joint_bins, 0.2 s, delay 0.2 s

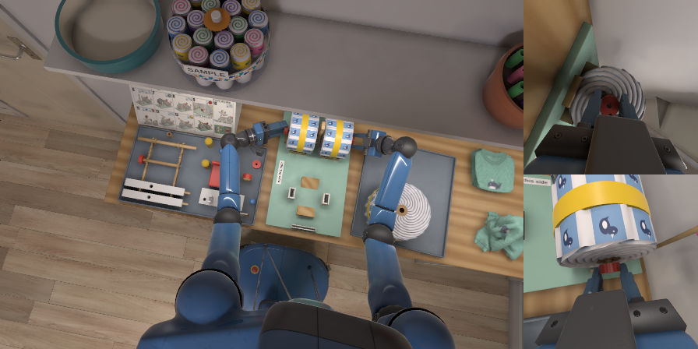R joints 8 33 72 37 -91 -99, 680 -160 94, 27 57 -77, 94 1 33, 34. L joints 12 27 56 85 -72 6, 686 127 93, 49 -87 -12, 23 0 97, 34. Torso joints 719. Base. Camera 209 128 1312, 22 4 -98, 18 -98 0

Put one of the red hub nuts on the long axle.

127 153 81 124 122 133 124 128 128 127 129 128 124 124 128 128 128 128
